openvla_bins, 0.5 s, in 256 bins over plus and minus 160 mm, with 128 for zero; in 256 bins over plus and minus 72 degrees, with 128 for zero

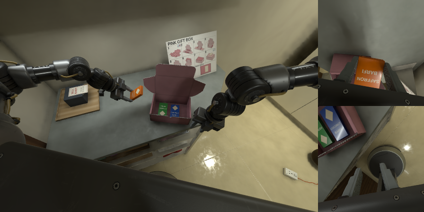R 178 101 553, -20 51 84, 92 40 -3, 40. L -169 -62 705, 52 30 80, -2 -93 36, 55. Base. Head 11 54. Camera 652, 0 -58 -81

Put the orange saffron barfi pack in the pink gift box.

133 130 127 128 129 129 92 162 115 137 128 132 134 106 119 128 134 128 128
